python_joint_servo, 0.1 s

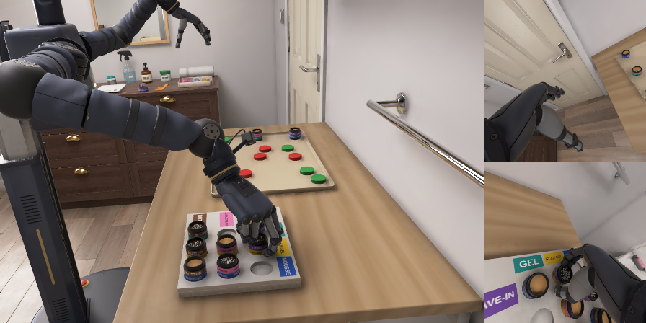R joints 67 99 -90 97 -129 54 -100, 390 -666 37, 0 0 -100, 49 -87 0, 43, tips 15 18 124, 24 76 125, 6 75 125, -10 43 56, -22 42 51. L joints 91 61 -56 117 76 -98 50, 495 269 320, 0 0 -100, -100 0 0, 96, tips 15 12 123, 21 -106 124, 4 -106 125, -13 -107 122, -28 -104 102. Torso joints 680. Base. Camera 183 -1261 467, 28 88 -38, 95 -32 -6
right.servo_j([1.162, 1.726, -1.564, 1.701, -2.259, 0.935, -1.751])
right.gripper.move(0.043)
right.move_thumb(0.015, 0.018, 0.124)
right.move_index(0.024, 0.076, 0.125)
right.move_middle(0.006, 0.075, 0.125)
right.move_ring(-0.010, 0.043, 0.056)
right.move_little(-0.022, 0.042, 0.051)
left.servo_j([1.582, 1.065, -0.979, 2.039, 1.318, -1.718, 0.866])
left.gripper.move(0.096)
left.move_thumb(0.015, 0.012, 0.123)
left.move_index(0.021, -0.106, 0.124)
left.move_middle(0.004, -0.106, 0.125)
left.move_ring(-0.013, -0.107, 0.122)
left.move_little(-0.028, -0.104, 0.102)
torso.move(0.680)
base.move(0.000, 0.000, 0.000)

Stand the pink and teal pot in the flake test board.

right.gripper.move(0.050)
right.move_thumb(0.015, 0.014, 0.124)
right.move_index(0.024, 0.079, 0.125)
right.move_middle(0.006, 0.079, 0.126)
right.move_ring(-0.010, 0.041, 0.062)
right.move_little(-0.022, 0.041, 0.055)
